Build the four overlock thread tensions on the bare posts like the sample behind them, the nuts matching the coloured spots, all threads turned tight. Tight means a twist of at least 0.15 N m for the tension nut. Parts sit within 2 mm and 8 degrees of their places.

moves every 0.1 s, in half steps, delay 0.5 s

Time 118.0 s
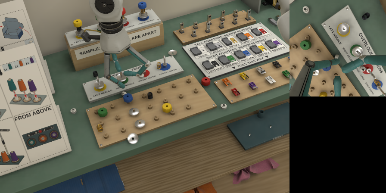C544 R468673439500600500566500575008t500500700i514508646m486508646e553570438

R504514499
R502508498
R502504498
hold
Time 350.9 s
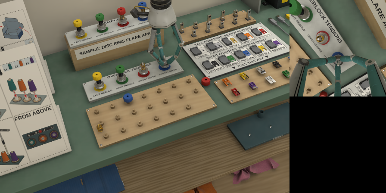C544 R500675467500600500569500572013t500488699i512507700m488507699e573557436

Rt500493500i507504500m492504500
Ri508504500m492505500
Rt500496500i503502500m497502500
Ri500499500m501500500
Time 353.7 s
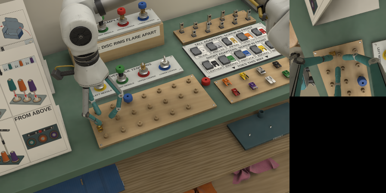C544 R454673406500600500538500593030t500479700i518510699m481511699e538583437

R502500498
R502504498500498500500
R502508498
R502510498
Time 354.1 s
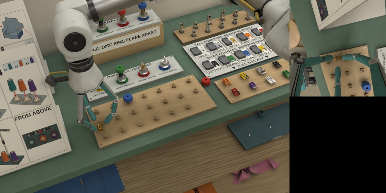C544 R452674403500600500536500593030t500479700i518510699m481511699e535587435

R502512498
R502512498
R502512498
R502512498
R502512496
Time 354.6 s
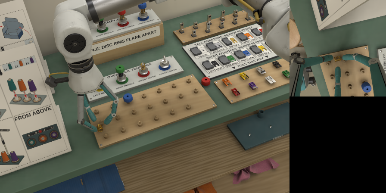C544 R452675403500600500536500593030t500479700i518510699m481511699e534587435

R502510496
hold
R502500498
hold
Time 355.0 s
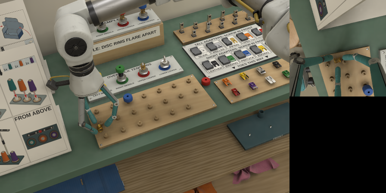C544 R452677403500600500535500594030t500479700i518510699m481511699e534588435

hold
Rt500504500i497498500m503498500
Rt500505500i496498500
Rt500505500i496498500m503498500
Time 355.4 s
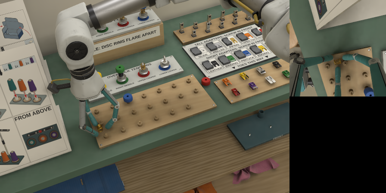C544 R452679403500600500535500594030t500479699i518510699m481511699e534589435

Rt500505500i496498500m503498500
Rt500505500i496498500m503498500
Rt500505500i496498500m503498500
Rt500501500i496498500m499500500
Ri500499500
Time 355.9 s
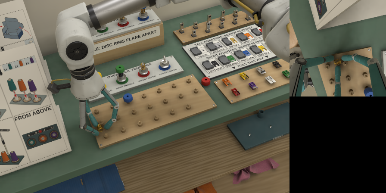C544 R452679403500600500535500594023t500483699i515509699m484510699e534588435

Rt500505498i496497498m505496498
hold
hold
hold
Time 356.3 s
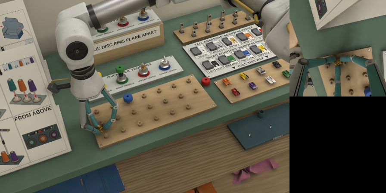C544 R452679403500600500535500594015t500487700i511507699m486509699e534588435

R502494498
R502490498i499499500
R506478503504500502500
R516458514510504501500
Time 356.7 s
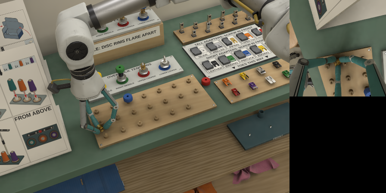C544 R452680403500600500535500594012t500488699i509505698m487509699e534588435

R530448530522508501500
R550454551536512503500i499498499m503495499
R562470566546516504500
R569478575552518505500
R573484578554520505500
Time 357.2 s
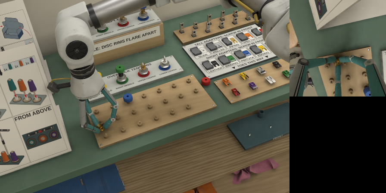C544 R452678404500600500535499594012t500488699i509505699m487509699e534588435

R573486580554518507500e531470506
R573488580553518509500
R571488579553518511500
R573488580555516513500
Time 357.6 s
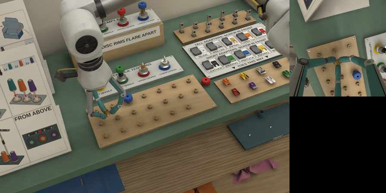C544 R459671412499598518541484590012t500488699i509505698m487508699e539582437

R571490579555516513500
R572490582555514515500i500499500m504495498
R572492582553514515500
R572492582554512517500
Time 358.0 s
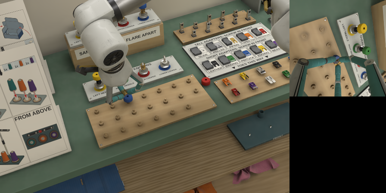C544 R471669428499588547552460576012t500488699i509505698m487508699e544576438

R572492582554510517500
R567498577550508516500
R556512564542506515500
R543522546531504512500
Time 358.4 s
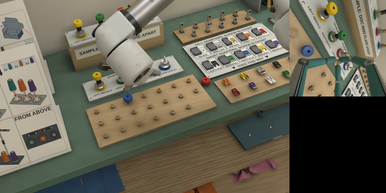C544 R483666444498568573562443555012t500488699i509505698m487508699e547572438

R525518525
hold
hold
hold
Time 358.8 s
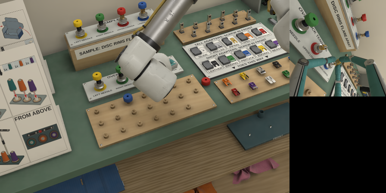C544 R495664460498543590571437531012t500488699i509505698m487508699e546571438

hold
R502500498501504508500
R502502500501508520500
R502504502500510530500
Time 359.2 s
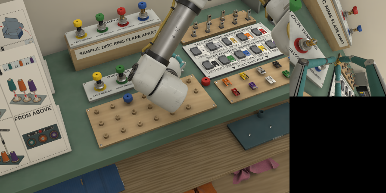C544 R500666467498530595574437522012t500488699i509505698m487508699e544575438

R502506502500510534500
R502508500498508528500
R502510498
R502512498
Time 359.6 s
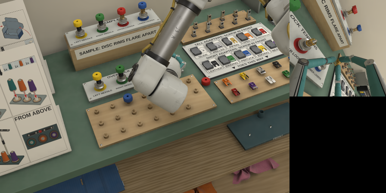C544 R500666467498530595576439521012t500488699i509505698m487508699e544575438

R502512496
R502512496
R502510496
R502508498
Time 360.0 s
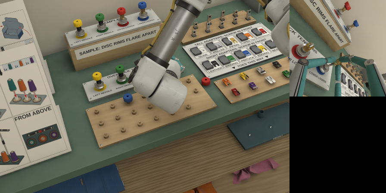C544 R500668467498530595587453516012t500488699i509505698m487508699e544577438

hold
hold
hold
Rt500504499m503496499
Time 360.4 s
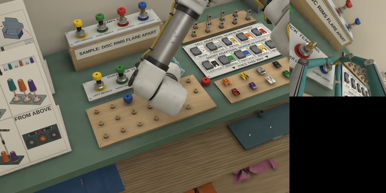C544 R500670467498530595587454516012t500488699i509505698m487508699e543578438

Rt500502500i500499500m501498500
Rt500499500i501500500m499500500
Rt500499500i501501500m499500500
Rt500498500i502501500m498501500
Rt500498500i503502500
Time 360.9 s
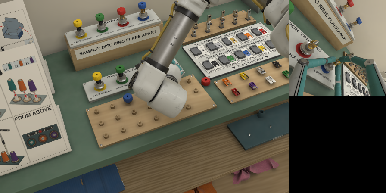C544 R500671467498530595587454516012t500488699i509505698m487508699e542579438

Rt500495500i505503500m496502500
Rt500490500i510505501m492504500
Ri508505501m494503500
Ri506503501m498501500
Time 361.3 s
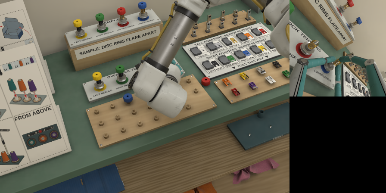C544 R500671467498530595587454516015t500486700i510506698m486509699e542579438

hold
Ri501501500
R502496496
R501492490
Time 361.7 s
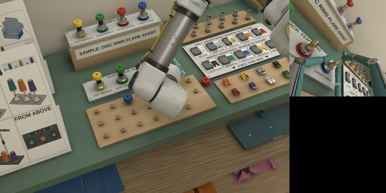C544 R500671467498530595587454516031t500478700i518510699m479512700e542579438

R503488480
R502480470
R503474462
R512472465489498493500
R526472473476494483500e540440503
R538472483461488473500e563400498
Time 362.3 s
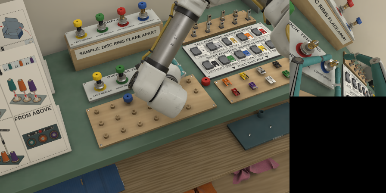C544 R500671467498530595587454516036t500475700i521512700m479512700e542579438

R546472484450484465500m499500500e584374490
R553474482442478462500e600356476
R555478481438474464500e609354463
R557484481436470466500e609362451
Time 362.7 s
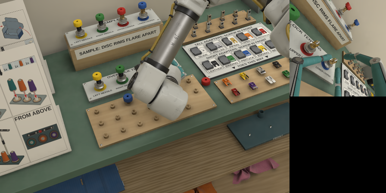C544 R500668461498531595587454517036t500475700i521513699m479512700e543578438

R557490483436468468500e602378444
R554498485435464472500e588398441
R552506486435462476500e575422447
R550512488436460482500e570454460
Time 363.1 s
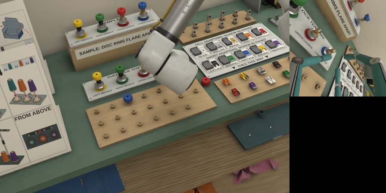C544 R507665458499555583575445537037t500475700i521513699m478512700e555559436

R547516492437460486500e573492481
R543520493443462491500e581530500
R541524493448464493500
R534524490456468496500
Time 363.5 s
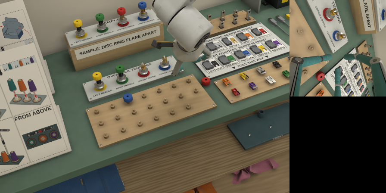C544 R518666453500582557554452569037t500475700i521513699m478512700e573537428

R528520489464474499500
R517512490476482499500
hold
R503500494496496499500
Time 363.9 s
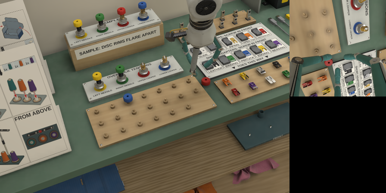C544 R526670450500597524532477592037t500475700i521513699m478512700e585532422

hold
hold
hold
R498500498
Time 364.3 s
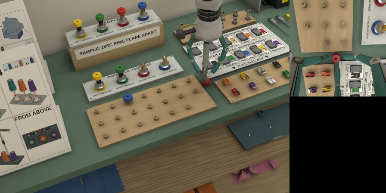C544 R531674447500600502516498599037t500475700i521513699m478512700e596541424

R498502498
R500506498
R500510498
R500512498
R500512498
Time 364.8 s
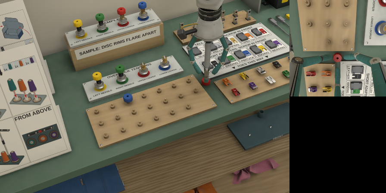C544 R532674447500600500515500599037t500475700i521513699m478512700e597542425

R500512498
R500512498
R498512498
R500512498
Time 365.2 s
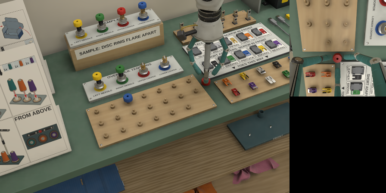C544 R531675447500600500515500599037t500475700i521513699m478512700e596543425

hold
hold
hold
hold
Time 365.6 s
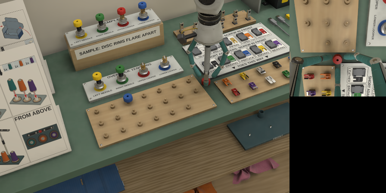C544 R531678447500600500515500599037t500475700i521513699m478512700e595544426

hold
R499498496
R497498496
hold
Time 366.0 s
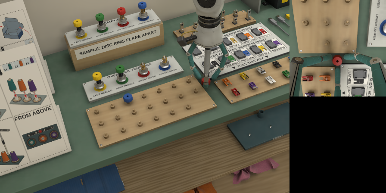C544 R532680447500600500515500599037t500475700i521513699m478512700e594545427

R498498498
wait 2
Rt500505500i496498500m504498500
R500498498i496497500m505498500
Rt500505500i496497500m505498500
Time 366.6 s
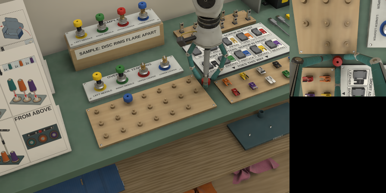C544 R531680446500600500515500599037t500475700i521513699m478512700e594545427

Rt500505500i496497500m504497500
Rt500505500i496498500m504497500
Rt500501500i499500500m500499500
Rt500504498i495497498m506497498
Rt500508497i489493496m511494496
R500496498t500509497m512493496
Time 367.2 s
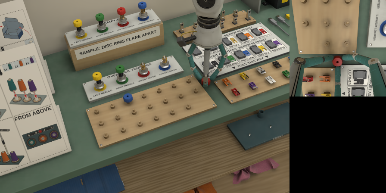C544 R531680447500600500515500599027t500480700i517510699m483510700e594545427

R500492498m511493496
R494478499
R477458503
R454444510
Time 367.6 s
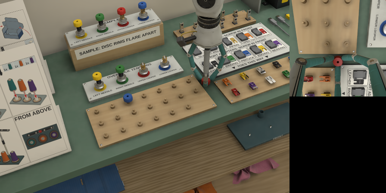C544 R531680447500600500515500599024t500482700i516509700m484510700e594545427

R427444519
R406456524500492500500
R396466527500474500500
R392472529500450500500
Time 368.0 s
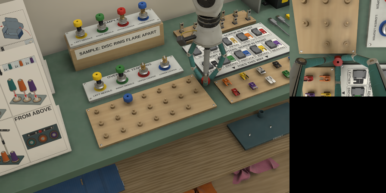C544 R531679447500600500515500599022t500483699i515509699m485509699e594544427

R392474529500428500500
R392474529500414500500
R392474529500408500500
R396480529500408500500
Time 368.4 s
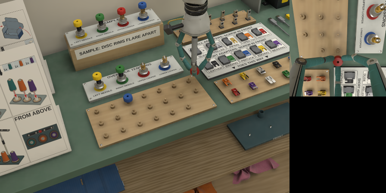C544 R521670450500600500514500599022t500483699i515509699m485509699e590543428

R404492524500416502500
R425502519502432502500
R456504511502460502500
R481500504502482500500
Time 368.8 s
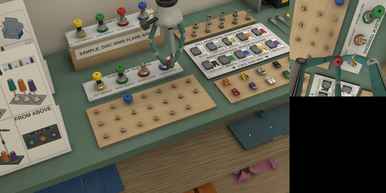C544 R502666455500600500477500597022t500483699i515509699m485509699e579551433

R498498500
hold
hold
Rt500507498i489495496m510493496
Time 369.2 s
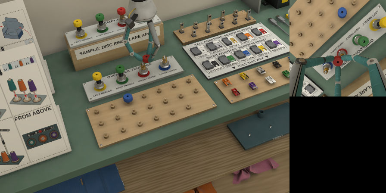C544 R485664460500600499433501574022t500483699i515509699m485509699e567560437

hold
R504496499
hold
hold
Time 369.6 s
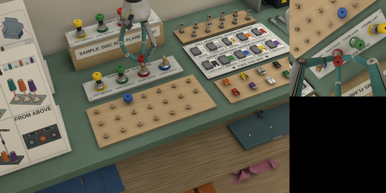C544 R483665461500600500427500569022t500483699i515509699m485509699e565562438

hold
hold
R502500496
R503502494
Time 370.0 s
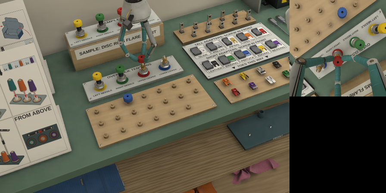C544 R483665461500600500428500569022t500483699i515509699m484509699e565562438

R503504494
R502506496
R502506496
hold
R502502498
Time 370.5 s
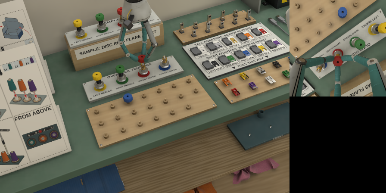C544 R483665461500600500428500569022t500483699i515509699m484509699e565562438

R502502498
Ri490493496m511494496
hold
hold
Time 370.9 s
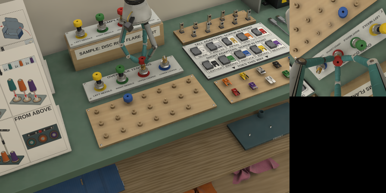C544 R483666460500600500428500569022t500483699i515509699m484509699e565562438

R502498498500548500500t500509497i488492495m512493495
R500496498500596500500t500510497i486491495m514492495e490504501
R500496498500632500500t500511497i485492495m514491495
R498496498500644500500i484493495m513490495
R500496498500648500500
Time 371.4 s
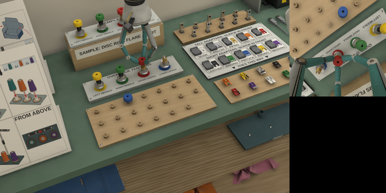C544 R483667460500600500428500569022t500483699i515509699m485509699e565562438

R500498498502648500500
R500498500502648500500e486494498
R500498500502648502500
R500496500500648502500
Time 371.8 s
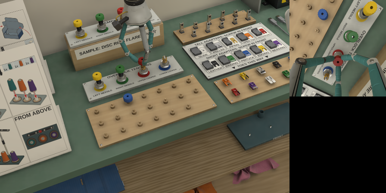C544 R483667460500600500473500596021t500483699i516508699m486510699e564561438

R502496500500648502500
R502498502500648500500
R502498500500648500500
R502498500500648500500
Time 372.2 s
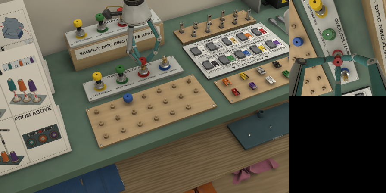C544 R483667460501600500557500582021t500483699i515508699m485510699e562558437

R504498501500648500500e480490496
R504498501500648500500i485493495m514489495
R504498501500648500500
R504498501500648500500
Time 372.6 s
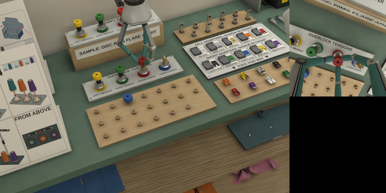C544 R483667461500600500600500510021t500484699i515508699m485510699e561555436

R504498499500648500500
R504498499500648500500
R504498497500648500500
R504498497500648500500e468480486
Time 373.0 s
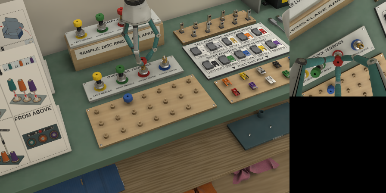C544 R483667461500600500571500430021t500484699i515509699m484509699e558551434

R504498497500646500500
R502498496500646500500
R502498496500648500500
R502498496500648500500t500510497m515490494
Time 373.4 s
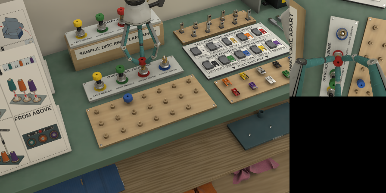C544 R483667461500600500492500400021t500484699i515509699m484509699e554545431

R501498496500640500500
R502498496500598500500
R502498496500552500500
Re499512508
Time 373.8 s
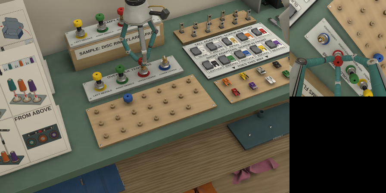C544 R483667461500600500419500442021t500484699i515509699m484509699e549540428

hold
hold
hold
hold
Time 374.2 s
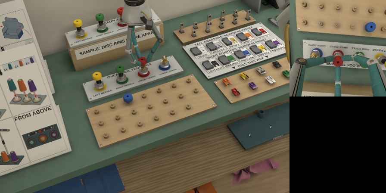C544 R483667460500600500401500510021t500484699i515509699m485509699e541534422

R502500498500496500500t500505499i493496498m508495498
R500502498500486500500t500501500i500500501m501500500
R500504498500448500500t500499500i501500500m499500500
R500504500500406500500t500499500i501501500m499501500
